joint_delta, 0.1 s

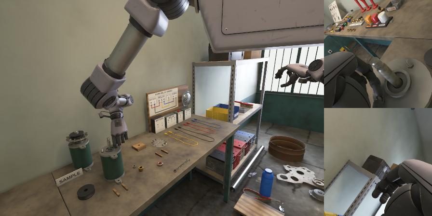R joints -4 11 124 39 -35 -23, 544 -222 428, 71 28 -65, 60 24 76, 36, tips 15 22 124, 23 73 126, 5 73 125, -11 40 66, -27 38 59. L joints -6 45 76 62 -108 -158, 216 555 156, 1 -1 -100, 85 53 0, 0, tips 15 -35 109, 22 -55 110, 5 -44 70, -11 -40 62, -27 -38 56. Torso joints 713. Base. Camera -386 118 556, 91 29 -29, 29 -96 -6

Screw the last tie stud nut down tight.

R500500500501500500501t500500500i500500500r500500499l500500500 L498512487545522561500t500501500i500499500m500500503r500500502l500500502 B500500500
